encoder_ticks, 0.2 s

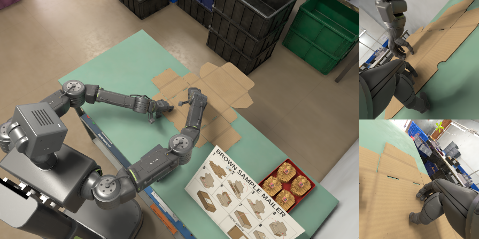R joints 80 30 -96 47 108 -36 -24, 712 -217 817, 8 4 -100, 85 52 9, 39, tips 12 14 104, 18 66 105, 3 65 105, -10 66 102, -23 68 91. L joints 75 2 -94 71 42 -50 55, 577 -141 800, 10 -6 -99, -84 53 -12, 25, tips 13 -13 90, 13 -66 92, 5 -36 63, -8 -34 56, -18 -33 50. Torso joints 642. Base. Camera -60 -505 2084, 44 20 -88, 47 -88 4
2963,2395,950,2585,3276,1638,1775,39,12,14,104,18,66,105,3,65,105,-10,66,102,-23,68,91,2896,2073,974,2861,2528,1484,2668,25,13,-13,90,13,-66,92,5,-36,63,-8,-34,56,-18,-33,50,642,0,0,2048

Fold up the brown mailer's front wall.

2936,2389,963,2569,3287,1658,1747,51,18,2,105,18,66,106,3,66,105,-10,66,102,-23,68,91,2893,2038,977,2780,2559,1513,2621,26,14,-13,90,14,-66,92,5,-36,63,-8,-34,56,-18,-33,50,641,0,0,2048
